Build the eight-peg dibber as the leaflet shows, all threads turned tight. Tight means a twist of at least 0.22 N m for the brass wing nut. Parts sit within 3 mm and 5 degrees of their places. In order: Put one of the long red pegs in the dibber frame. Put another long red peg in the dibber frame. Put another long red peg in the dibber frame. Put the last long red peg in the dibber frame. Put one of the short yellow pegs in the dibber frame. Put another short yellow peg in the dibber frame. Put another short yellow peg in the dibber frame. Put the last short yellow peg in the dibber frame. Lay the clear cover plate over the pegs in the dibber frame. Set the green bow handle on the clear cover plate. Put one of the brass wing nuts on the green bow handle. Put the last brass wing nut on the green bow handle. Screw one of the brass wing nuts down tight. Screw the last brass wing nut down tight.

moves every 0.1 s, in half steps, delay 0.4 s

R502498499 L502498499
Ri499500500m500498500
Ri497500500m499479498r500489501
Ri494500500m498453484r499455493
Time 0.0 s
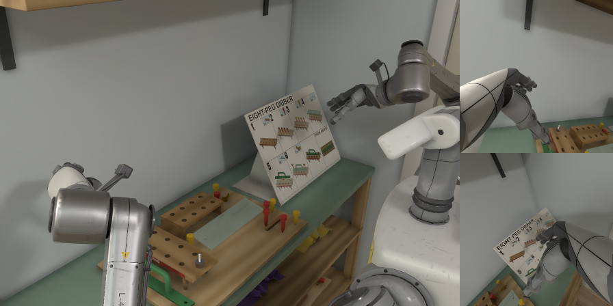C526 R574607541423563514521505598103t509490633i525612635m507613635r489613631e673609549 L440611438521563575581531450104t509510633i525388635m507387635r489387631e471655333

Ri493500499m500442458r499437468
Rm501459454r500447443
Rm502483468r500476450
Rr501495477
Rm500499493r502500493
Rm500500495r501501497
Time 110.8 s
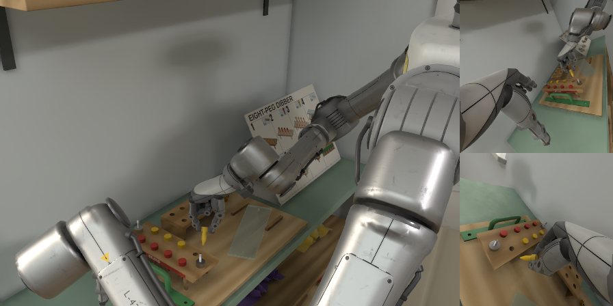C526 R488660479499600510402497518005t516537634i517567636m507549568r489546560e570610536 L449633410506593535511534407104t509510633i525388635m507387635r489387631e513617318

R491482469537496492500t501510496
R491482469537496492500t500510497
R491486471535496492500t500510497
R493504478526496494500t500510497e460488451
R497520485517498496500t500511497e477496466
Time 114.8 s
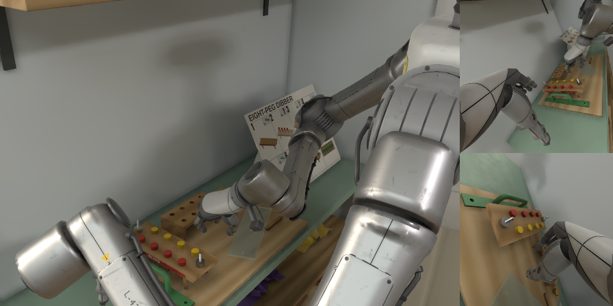C526 R499665485503594534402497518035t513516635i516587635m506548578r489544570e571609538 L449633411506593535511535407104t509510633i525388635m507387635r489387631e513617318

R553516560474506504500t498490500i500510500
R536512539483504504500t499492500i501507500
R518506519491502502500
hold
hold
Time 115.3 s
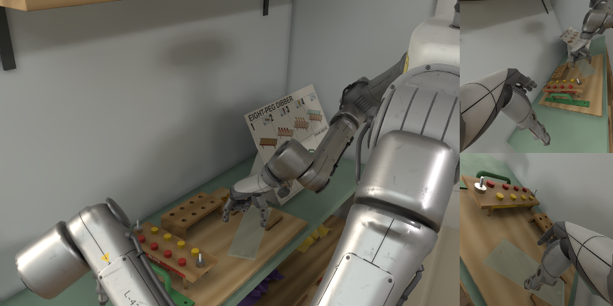C526 R516672504500600504403499526062t510498634i516606636m506547580r489544571e603601556 L449633410506593535511534407104t509510633i525388635m507387635r489387631e513617318

hold
R502498500i499501500
Ri499502499
Rt500498499i500503499
Rt499497499i500503499
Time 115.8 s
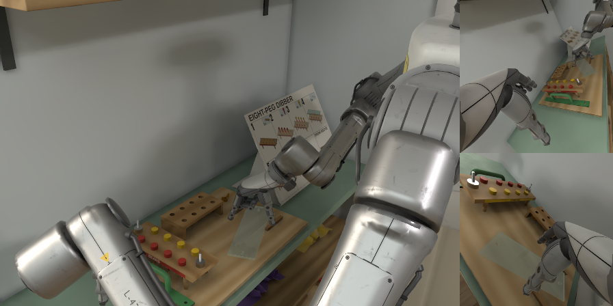C526 R518673507500600501404500527067t509494634i517607636m506547580r489544571e608600557 L449633410506593535511534407104t509510633i525388635m507387635r489387631e513617318

Ri500503499
hold
Rt500499500
hold
hold
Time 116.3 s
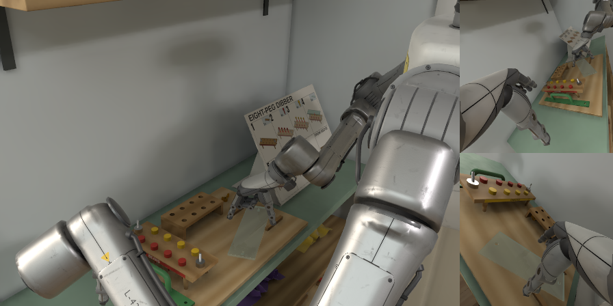C526 R518673507500600501404500527072t509491633i516612634m506547580r489544571e608600557 L449633410506593535511534407104t509510633i525388635m507387635r489387631e513617318

hold
Re520528484
Re542556463
Re551570451
R502500499e549572440
Re545574433
Re541572425
Re537572416
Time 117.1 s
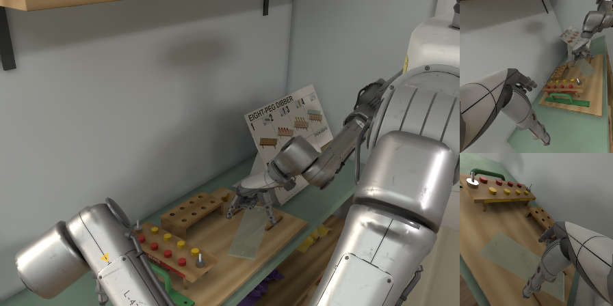C526 R518672507500600500404500526073t509490633i516612634m506547580r489544571e615609551 L449633410506593535511534407104t509510633i525388635m507387635r489387631e513617318

Re530568409
Re518546432
hold
R502498500
hold
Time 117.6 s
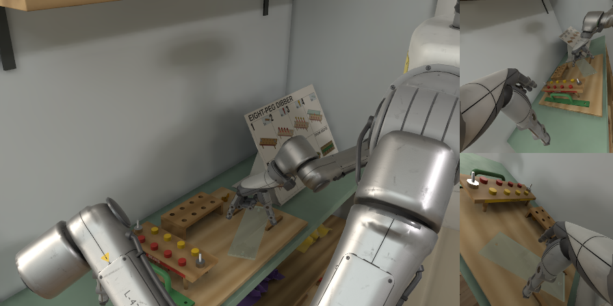C526 R518673507500600500404500526073t509490633i516612634m506547580r489544571e626628531 L449633410506593535511534407104t509510633i525388635m507387635r489387631e513617318

hold
R502506500t500502500i500494501
R502512500t501505501i500490502
R502522500498500500500t501508501
R501528502498498500500t501510500i500494500
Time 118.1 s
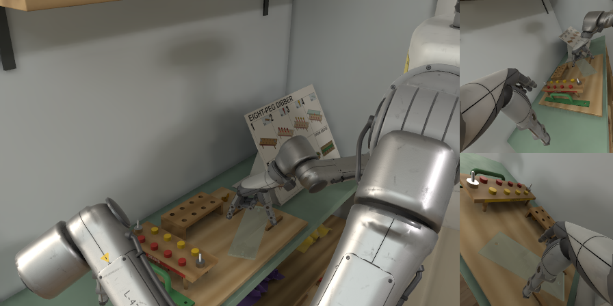C526 R518673507500600501404500527073t509490633i516612634m506547580r489544571e627630527 L449633410506593535511534407104t509510633i525388635m507387635r489387631e513617318

R501528502t501507500
R502522500i500497500
R502514500t500498499
R502508500t500501500
Rt500503500i500497500
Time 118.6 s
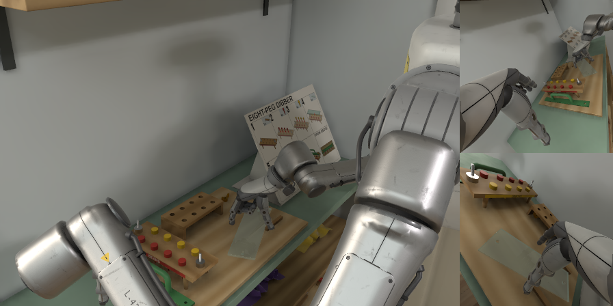C526 R518678507500600500403500526057t510500636i516601636m506547580r489544571e627631526 L449633410506593535511534407104t509510633i525388635m507387635r489387631e513617318

Rt500510500i500491500m500500498r500500498
Rt500501500i500500499m500500501r500500501
Ri500503500m500500501r500500501
hold
Ri500502500
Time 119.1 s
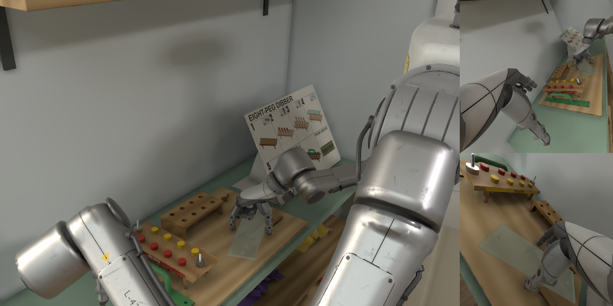C526 R518681507500600500403500526053t511503634i516597636m506547580r489544571e628632525 L449633410506593535511534407104t509510633i525388635m507387635r489387631e513617318

hold
R502500500
Rt500501500i500499500
Rt501504500i500495500
Rt501507496i500492496
Rt502509493i500490492
Rt502507494i500495495
Rt500503501i500498502
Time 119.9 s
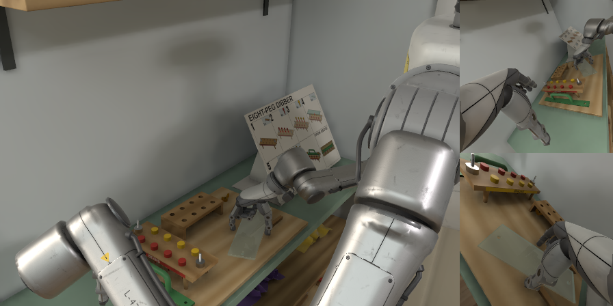C526 R518681507500600500403500526051t511505634i516597635m506547580r489544571e628632525 L449633410506593535511534407104t509510633i525388635m507387635r489387631e513617318

Rt501508499i501493500m500500497r500500498
Rt501507498i501493498r500500497
Rt501508497i501493497m500500496r500500497
R502500500t500508498i500492498m500500497r500500497
Rt500508498i500490498m500500497r500500497
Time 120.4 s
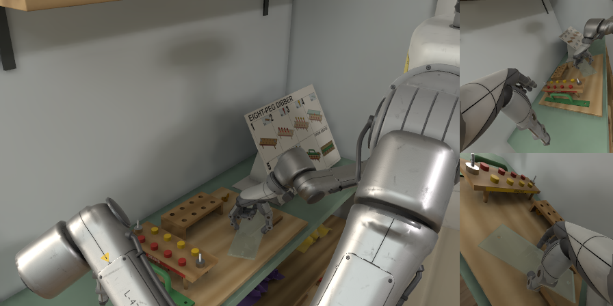C526 R518681507500600500403500526037t513514630i516587632m506547580r489544571e628632525 L449633410506593535511534407104t509510633i525388635m507387635r489387631e513617318

Rt501509498i501489498m500500497r500500497
Rt500511498i501488498m500500497r500501497
Rt501513498m500500497
R502494499t501514498i501487498m500501497r500501498
R502486499t501515498i502486498r500501498
R502464500t501516497i502485497m500501498
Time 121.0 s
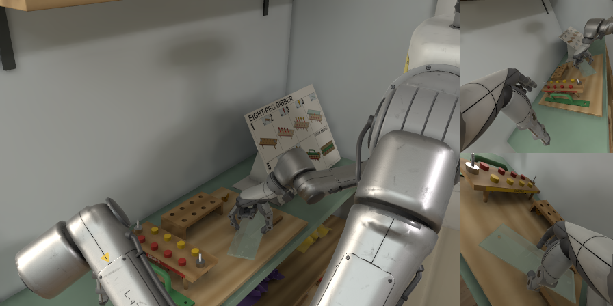C526 R518681507500600500403500526037t513513628i516587629m506547574r489544565e628632525 L449633410506593535511534407104t509510633i525388635m507387635r489387631e513617318

R500440500t501516497i501484497m500500498r500501498
R493426494500494500500t501516498
R481428485500488500500t501516498m500500499
R464448471500478500500t501516497r500501499
R448468459500468500500t501516497i502484497
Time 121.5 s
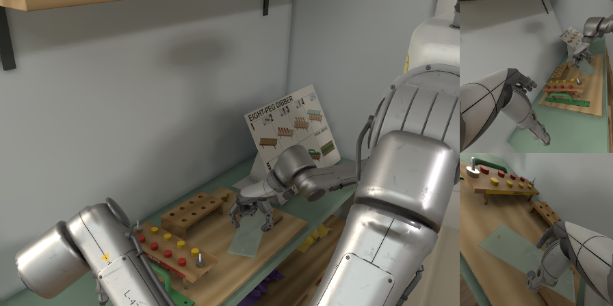C526 R518676507500600500403500526037t513514628i517587630m506548570r489545562e627631527 L449633410506593535511534407104t509510633i525388635m507387635r489387631e513617318

R439480453500462500500t501516497m500501499
R437484452500460502500t501516497e418476525
R437484452500460502500t501516497
R439484453498462500500t501516497
R438482450498462500500t501516497
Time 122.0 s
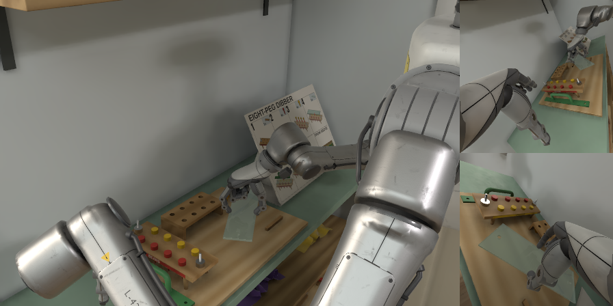C526 R509663500500600500400500507037t513514628i517587629m507548568r489547560e612627533 L449633410506593535511534407104t509510633i525388635m507387635r489387631e513617318

R438482450500462502500t501516497
R437484452500462502500t501516497
R437484452498462501500t501516497
R437484452498462501500t501516497
R437484452498462501500t501516497
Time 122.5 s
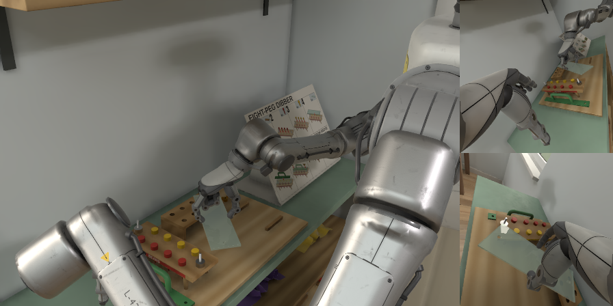C526 R492659486501600500405501470038t513514628i517587630m506549568r489547560e589620537 L449633410506593535511534407104t509510633i525388635m507387635r489387631e513617318

R437484452500462502500t501516497
R439484453500462502500t501516497
R446492458498466501500t501516497
R458502467498472501500t501516497
R478512482500484502500t501516497
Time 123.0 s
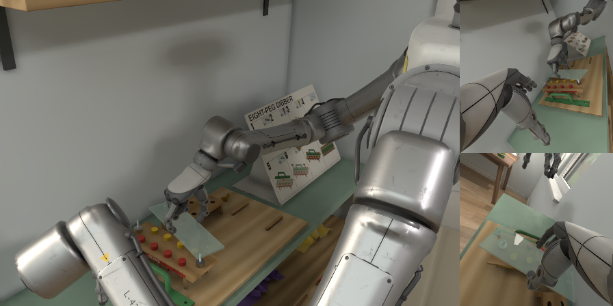C526 R474656473500600500421500439038t513514628i517587630m506549568r489547560e566609534 L449633410506593535511534407104t509510633i525388635m507387635r489387631e513617318

R493518494t501516497
R502512500t501516497
R504502501t501516497
Rt501516497
Rt502516497
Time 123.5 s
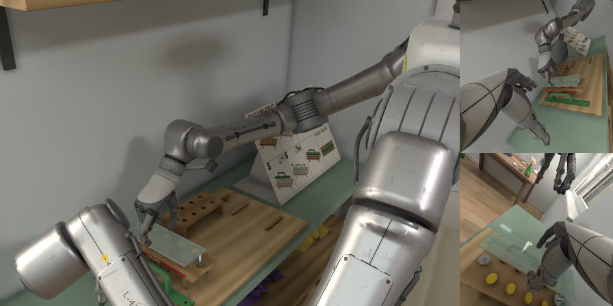C526 R463657464500600500438500421038t513514628i517587630m506549568r489547560e553603528 L449633410506593535511534407104t509510633i525388635m507387635r489387631e513617318

Rt502516497
Rt502516497
Rt502516497
hold
hold
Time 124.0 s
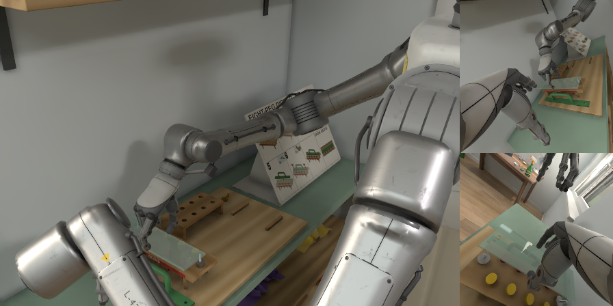C526 R463658464500600500438500421038t513514628i517587630m506549568r489547560e553604528 L449633410506593535511534407104t509510633i525388635m507387635r489387631e513617318

hold
R510498511
R518498521
R526498531500500498500
R528500536502500499500
R524502530
R514506518
R507512506
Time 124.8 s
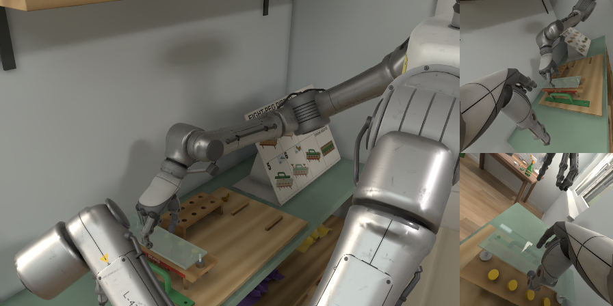C526 R465658467500600500438500421038t513514628i517587630m506549568r489547560e556604531 L449633410506593535511534407104t509510633i525388635m507387635r489387631e513617318

R502518500
R502520500
R504520501
R504516501
R502508500
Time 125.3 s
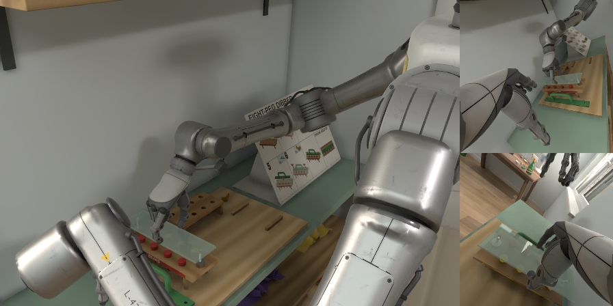C526 R468661472500600501438501421038t513514628i517587630m506549568r489547560e560605533 L449633410506593535511534407104t509510633i525388635m507387635r489387631e513617318

R502502500
hold
hold
Rt501508499i500492499
R504496501t500499500i500499500
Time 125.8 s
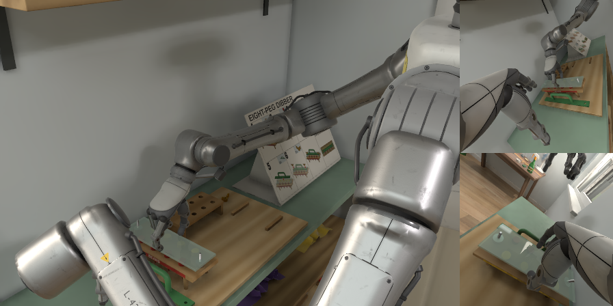C526 R468665472500600501438501421038t513514628i517587630m506549568r489547560e560606532 L449633410506593535511534407104t509510633i525388635m507387635r489387631e513617318

Rt500499501i500501501
hold
Rt499498502i500502502
R502496500i500502502
R502482500t499497504i500505505m500500501r500500501
R504466501t500498502i500502502m500499504r500499503
R510454502500504500500t499497503i500504503m500498507r500498505
